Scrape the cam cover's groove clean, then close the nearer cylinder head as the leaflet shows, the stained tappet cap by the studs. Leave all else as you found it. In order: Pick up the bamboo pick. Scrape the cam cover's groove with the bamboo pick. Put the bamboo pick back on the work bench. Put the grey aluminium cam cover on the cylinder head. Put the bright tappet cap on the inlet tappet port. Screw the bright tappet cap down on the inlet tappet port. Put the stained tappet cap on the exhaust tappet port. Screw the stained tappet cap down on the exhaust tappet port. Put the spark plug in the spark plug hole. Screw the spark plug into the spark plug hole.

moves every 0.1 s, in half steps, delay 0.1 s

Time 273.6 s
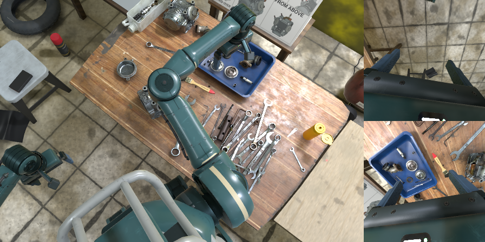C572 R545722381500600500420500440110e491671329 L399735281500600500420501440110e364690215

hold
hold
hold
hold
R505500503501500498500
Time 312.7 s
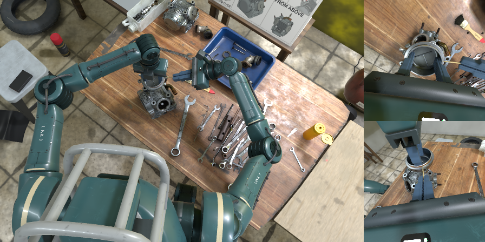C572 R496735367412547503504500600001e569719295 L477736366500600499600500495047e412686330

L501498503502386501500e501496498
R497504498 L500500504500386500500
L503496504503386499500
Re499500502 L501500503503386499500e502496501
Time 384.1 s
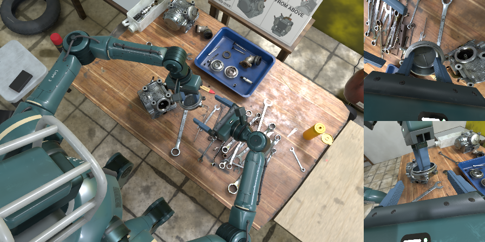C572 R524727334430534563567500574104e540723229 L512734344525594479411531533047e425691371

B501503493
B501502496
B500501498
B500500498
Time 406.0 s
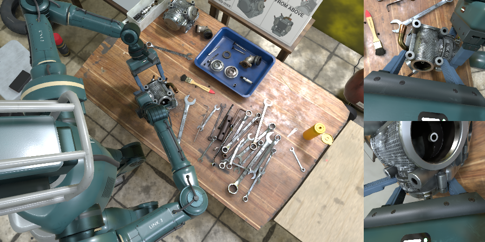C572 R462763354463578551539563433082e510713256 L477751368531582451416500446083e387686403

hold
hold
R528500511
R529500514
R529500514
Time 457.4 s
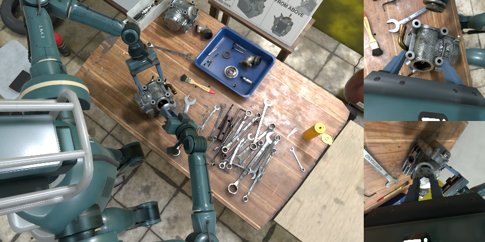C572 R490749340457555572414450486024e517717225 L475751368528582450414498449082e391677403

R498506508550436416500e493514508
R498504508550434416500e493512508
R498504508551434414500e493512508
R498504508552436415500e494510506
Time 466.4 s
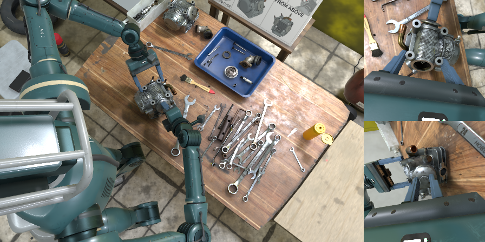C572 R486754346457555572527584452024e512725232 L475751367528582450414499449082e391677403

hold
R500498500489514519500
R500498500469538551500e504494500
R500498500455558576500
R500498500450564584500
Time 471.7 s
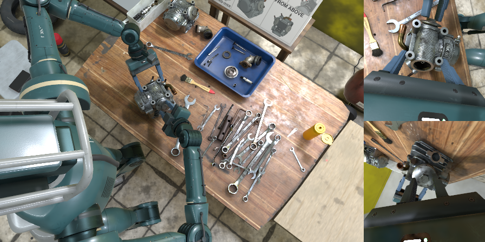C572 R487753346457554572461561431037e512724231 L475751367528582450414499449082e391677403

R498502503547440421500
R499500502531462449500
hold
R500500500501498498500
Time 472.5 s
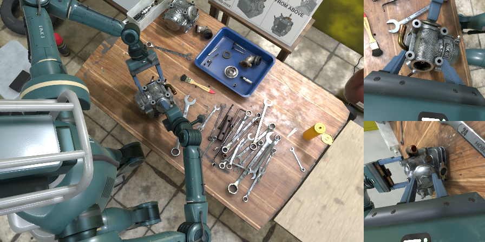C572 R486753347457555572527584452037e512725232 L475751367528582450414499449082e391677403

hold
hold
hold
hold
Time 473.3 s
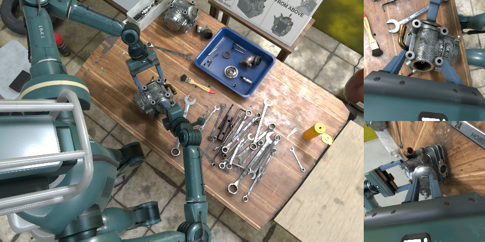C572 R486754347457555572506581442024e512725232 L475751367528582450414499449082e391677403

R499500502449566586500
R500500500450564584500 L499500502
R500500500450564584500e504494500
R499500502449564586500
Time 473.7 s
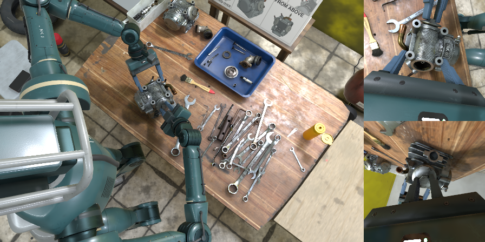C572 R486754347457554572435537433024e512724232 L475751367528582450414499449082e391677403

R499500502449564586500
R500500500449564583500
R500500500449564583500e504490500
R500500500449564586500
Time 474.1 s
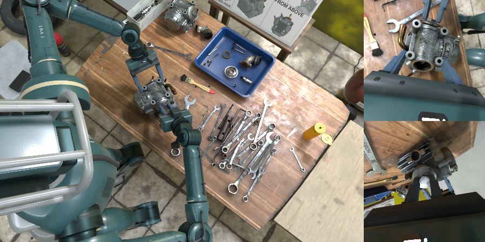C572 R486754347457555572410466472024e513724232 L475751367528582450414499449082e391677403

R500500500450566584500
R500500500450566584500e504490500
R500500500450564584500
R500500500450564584500
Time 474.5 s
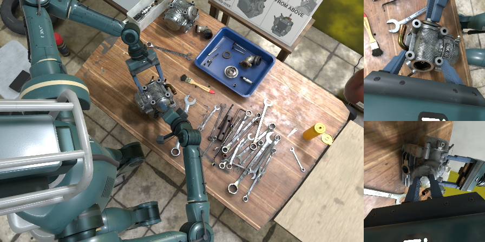C572 R486754347457554572450419531023e514722232 L475751367528582450414499449082e391677403

R500500500450564584500e506490501
R500500500448564585500
R500500500448564585500
R500500500450564584500
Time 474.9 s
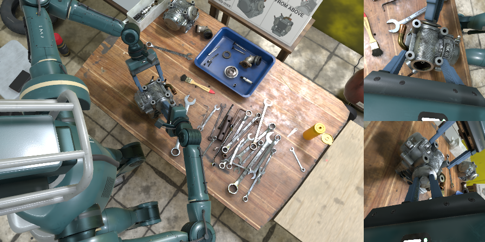C572 R486754347457554572525431568023e515720233 L475751367528582450414499449082e391677403

R500500500450564584500e506484501
R500500500449564583500
R500500500449566583500
R500500500449564583500
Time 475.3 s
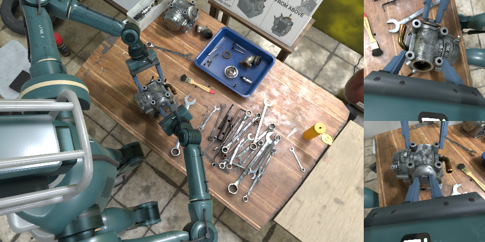C572 R486754347457555572582491556023e516717233 L475751367528582450414499449082e391677403

R500500500453560579500e506486501
R500500500472538551500
R500500500489514519500
hold
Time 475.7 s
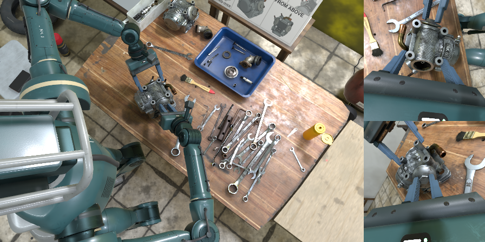C572 R486754347457554572588543521023e517714233 L475751367528582450414499449082e391677403

hold
R501500498520474465513
R502498497541448431500e497510494
R502498497550436416500
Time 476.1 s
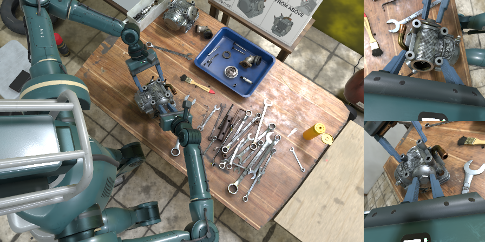C572 R486754347457555572590525535031e517715233 L475751367528582450414499449082e391677403

R501498498550436416500
R500500500550436416500
R500500500550436416500
R500500500551434414500e496510500
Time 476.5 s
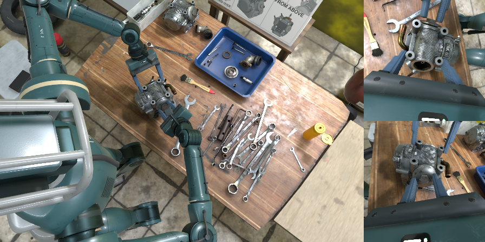C572 R487753346457555572557455568036e516718232 L475751367528582450414499449082e391677403

R500500500550434416500
R500500500550436416500
R499500502551436417500e497506501
R500500500550436416500
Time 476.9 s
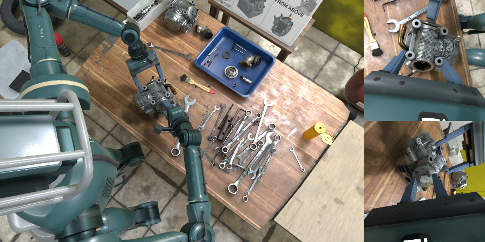C572 R486753346457554572483417553036e514721232 L475751367528582450414499449082e391677403

R500500500550436416500
R500500500550434416500
R500502500550436416500
R499500502551436414500e498504499
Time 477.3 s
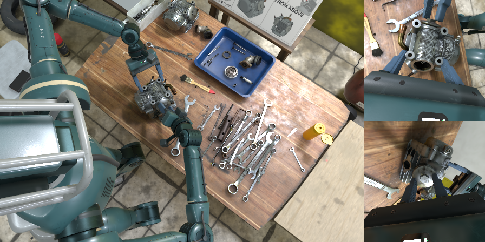C572 R487753346457555572421438500036e514722232 L475751367528582450414499449082e391677403

R500500500550436416500
R500500500550434416500
R500502500550434416500
R499500502551436414500e500500500
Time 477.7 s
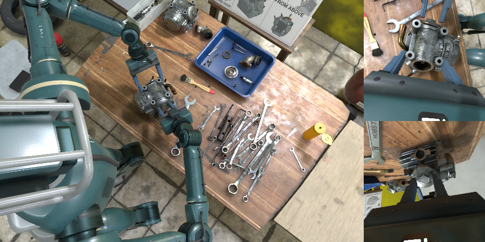C572 R486753346456555571416503446036e513724232 L475751367528582450414499449082e391677403

R500500500552436415500
R500500500551436417500
R501500503550436416500
R498502503550436416500e500498504
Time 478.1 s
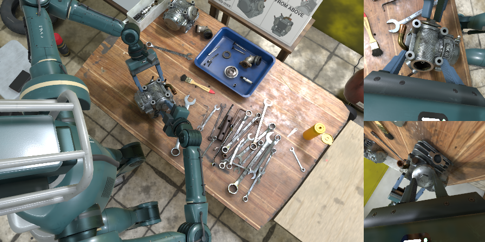C572 R487753346457554572470567432036e512725232 L475751367528582450414499449082e391677403

R498502503547440421500
R499502502530462450500
R497500501511486481500
hold
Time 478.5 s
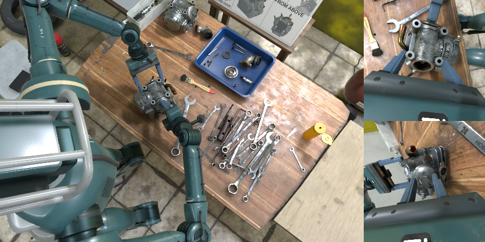C572 R486754347457554572526584452036e512725232 L475751367528582450414499449082e391677403

R500500500
R500502500499500502474
hold
hold
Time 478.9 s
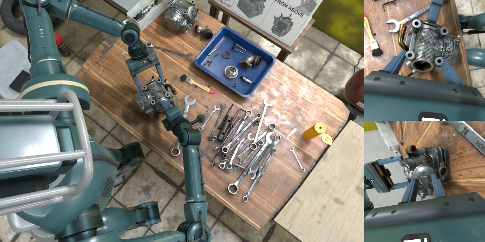C572 R486754347457555572527584452029e512725232 L475751367528582450414499449082e391677403

R500500500
hold
hold
R500500500497504505500
R500500500480526535500
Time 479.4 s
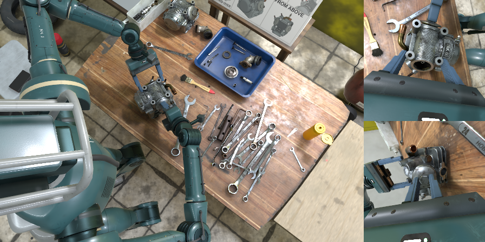C572 R486754347457555572527584452023e512725233 L475751367528582450414499449082e391677403

R500500500461552565500
R500500500450562580500e504492500
R500500500450564584500
R500500500449564586500
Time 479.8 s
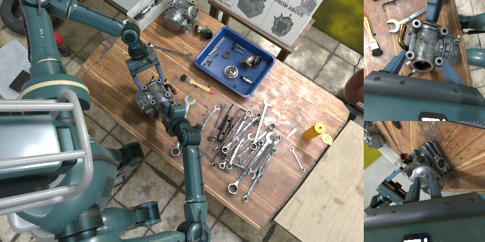C572 R486754347457555572477570433021e512725232 L475751367528582450414499449082e391677403

R500500500449564583500
R500502500448564585500e504492500
R500502500450564584500
R500502500450564584500
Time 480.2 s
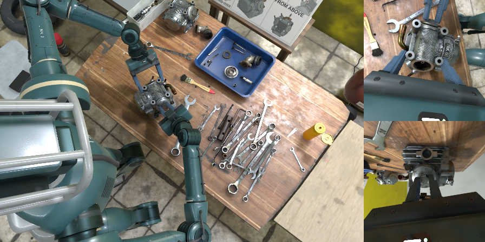C572 R486754347457554572418510443021e513724233 L475751367528582450414499449082e391677403

R500502500448564585500
R500502500448564585500e504490500
R498502499449564583500
R498502499449564583500
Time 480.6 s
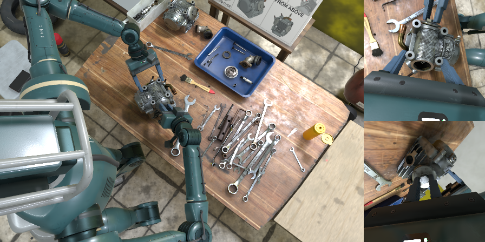C572 R486754347457554572418443494021e513723233 L475751367528582450414499449082e391677403

R498500499449564586500e504492500
R498500499449564586500
R498500499448564585500
R498500499449564583500
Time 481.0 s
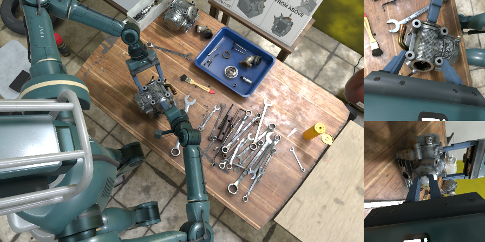C572 R486754347457554572477416549021e514721233 L475751367528582450414499449082e391677403

R498500499450564584500e506488501
R498500499450564584500
R498500499449564586500
R498500499450564584500
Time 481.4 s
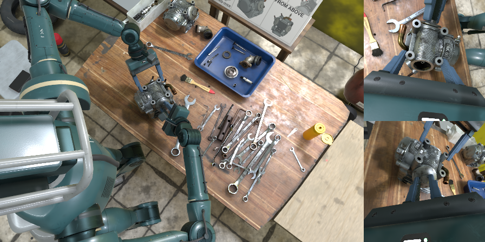C572 R486754347457554572552450569021e515719233 L475751367528582450414499449082e391677403

R500500500449564583500e508482502
R500500500449564586500
R500500500453560579500
R500500500470538550500
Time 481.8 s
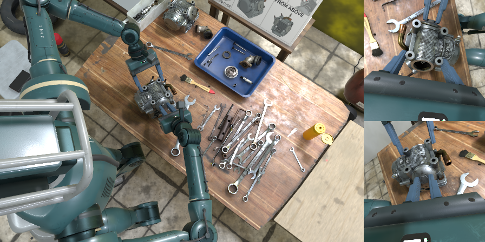C572 R486754347457554572590519539021e516717233 L475751367528582450414499449082e391677403

hold
hold
hold
R501498498520474465516e500498500
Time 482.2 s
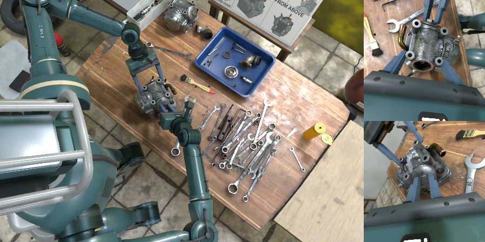C572 R486754347457554572588543520021e516716233 L475751367528582450414499449082e391677403

R501498498541448431500
R502498497550436416500
R501498498550436416500
R500498500550436416500e498508499
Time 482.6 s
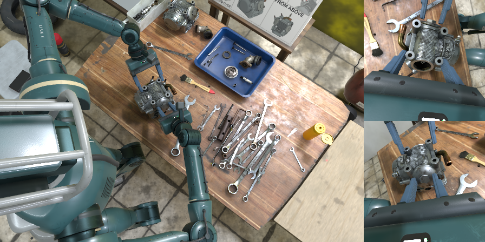C572 R486754347457554572585498552037e515718232 L475751367528582450414499449082e391677403

R500500500550436416500
R500500500550436416500
R500500500551434414500
R500500500550434416500e496506500
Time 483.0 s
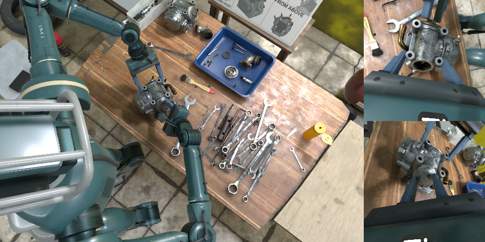C572 R486754346457555572532435569037e515720232 L475751367528582450414499449082e391677403

R500500500550436416500
R500500500550436416500
R500500500551436414500
R501500503551436417500e497504501
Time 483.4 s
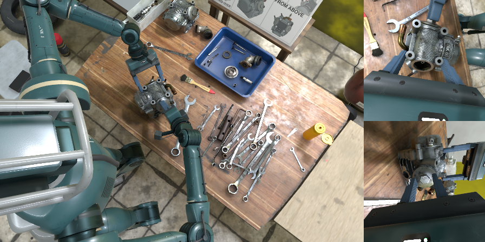C572 R486753346457555572456418536037e514722232 L475751367528582450414499449082e391677403

R499502502550434416500
R500500500551434414500
R500500500550436416500
R500500500550436416500
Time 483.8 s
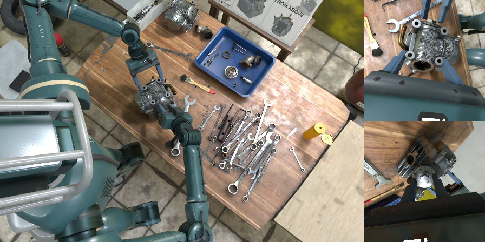C572 R486753347457554572411460477037e513723232 L475751367528582450414499449082e391677403

R500500500551436414500e500500500
R500500500550436416500
R500500500550436416500
R499500502550434416500
